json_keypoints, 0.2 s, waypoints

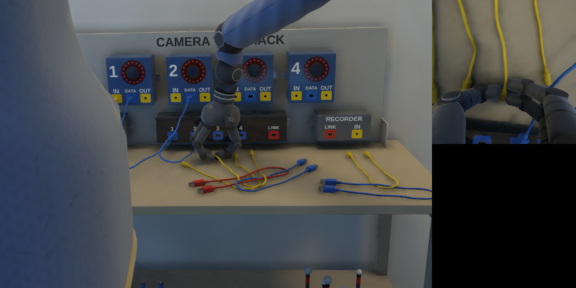R 896 -353 809, 9 19 -98, -22 96 16, 6, tips 0 -16 159, 15 12 160, -15 13 161. Camera -501 -284 1294, 95 -5 -30, -6 -100 -3
{"arm": {"points": [886.1, -375.4, 926.3, 899.3, -365.5, 806.7, 893.6, -340.3, 811.1], "thumb": [0.0, -16.2, 159.2], "index": [15.2, 12.2, 160.3], "middle": [-15.2, 12.9, 160.6]}}

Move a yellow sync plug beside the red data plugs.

{"arm": {"points": [886.4, -375.7, 926.1, 899.5, -365.5, 806.6, 893.9, -340.9, 810.8], "thumb": [0.0, -16.2, 158.5], "index": [15.2, 9.2, 159.8], "middle": [-15.2, 12.6, 160.0]}}
